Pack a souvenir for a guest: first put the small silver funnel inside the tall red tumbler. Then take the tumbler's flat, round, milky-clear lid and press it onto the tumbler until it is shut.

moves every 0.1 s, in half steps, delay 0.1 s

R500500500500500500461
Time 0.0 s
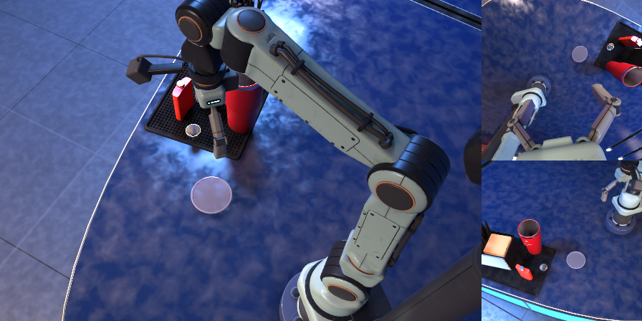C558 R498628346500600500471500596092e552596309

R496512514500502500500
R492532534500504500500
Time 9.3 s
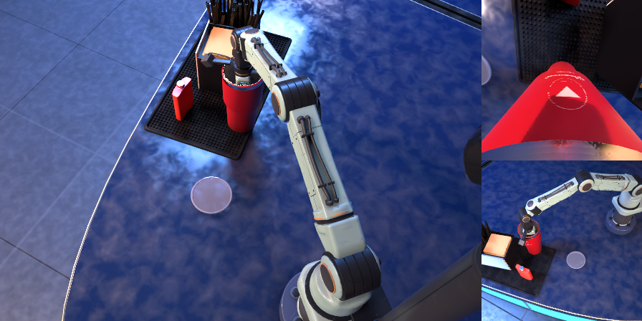C558 R511712431500600500496500600043e532640370

R501376502
R502362499503500501500
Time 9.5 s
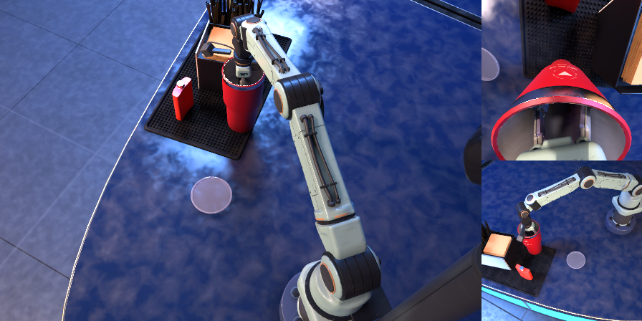C558 R512702431500600500496500600043e533636368

R501358497504500502479
R500360488505504504500
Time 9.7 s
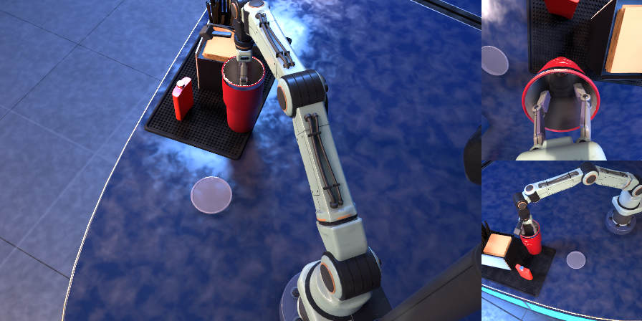C558 R512685431499600502496498600040e534632366

R497372471501510506500
R492420431491524508500
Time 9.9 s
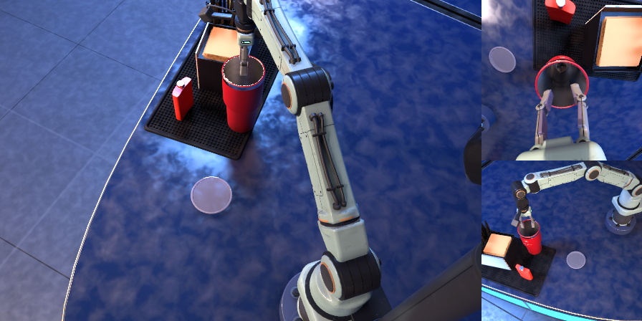C558 R511676429498600503498497600022e535627364

R488478394475538509500
R486536372465550511500
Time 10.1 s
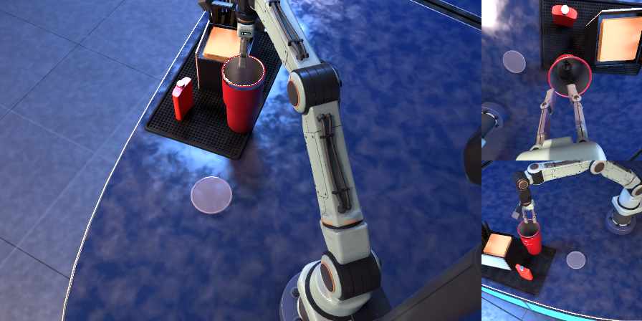C558 R510673418494600495512506599022e538620358

R485572373460554514500
R486602388457556513500
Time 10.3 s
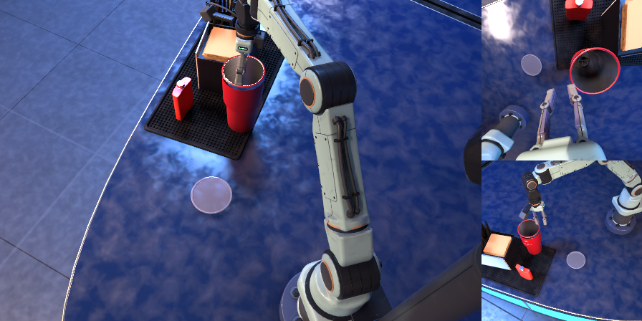C558 R509678409490599487525515596022e542615355

R488620407456556516500e576522532
R490632427458554515500
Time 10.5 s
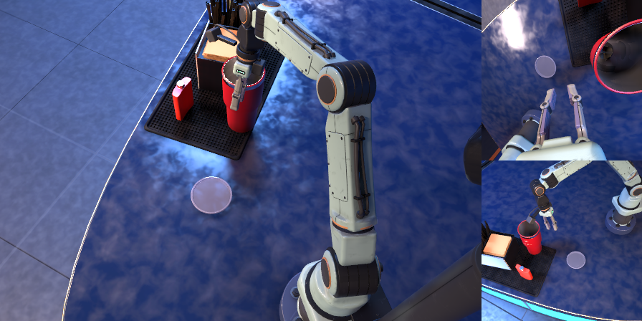C558 R508691399480595474543532584022e549616357

R491636440461548513500
R488632451469538511500
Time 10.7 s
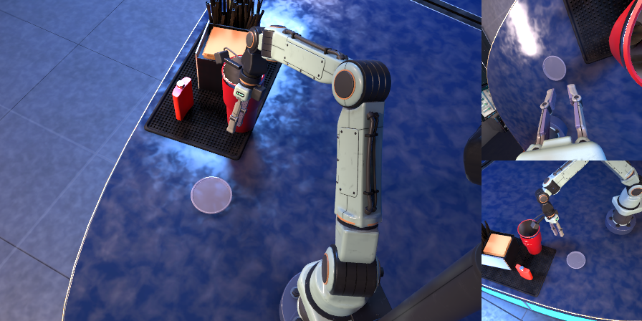C558 R508701395474591469551541576022e555621362

R486624460479528507500
R482616469489516504500
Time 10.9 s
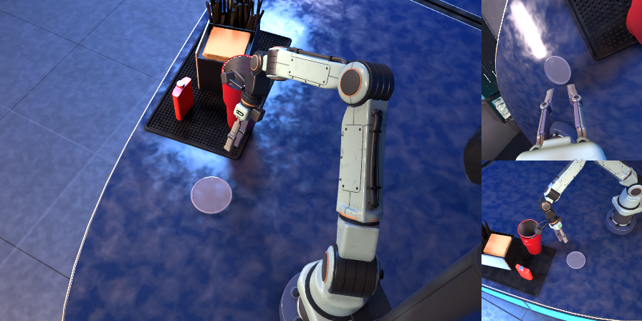C558 R506712391468588464557548567022e557627367

R483608475495508503500
R485592481
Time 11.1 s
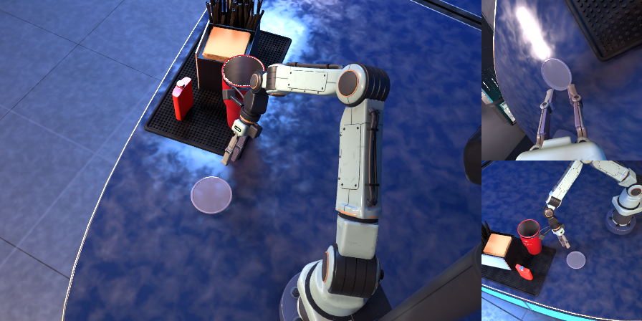C558 R505722388466587463559550564022e556633370

R487572485
R492544491e495530515
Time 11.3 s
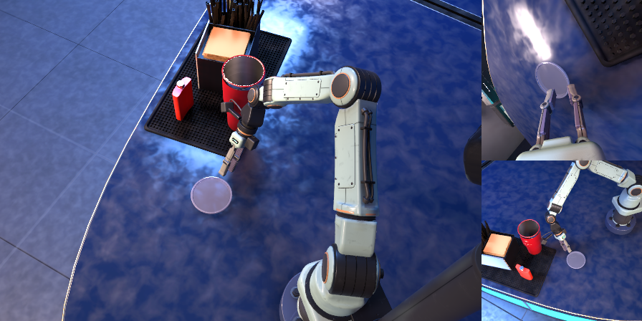C558 R504730387466586463558550564022e555637373

hold
hold
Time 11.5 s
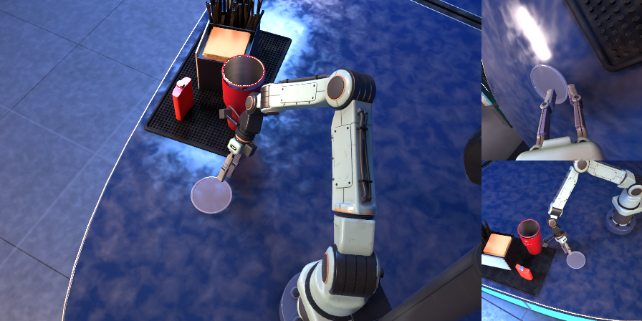C558 R503732386466587463559550564022e555639373

hold
R496508498
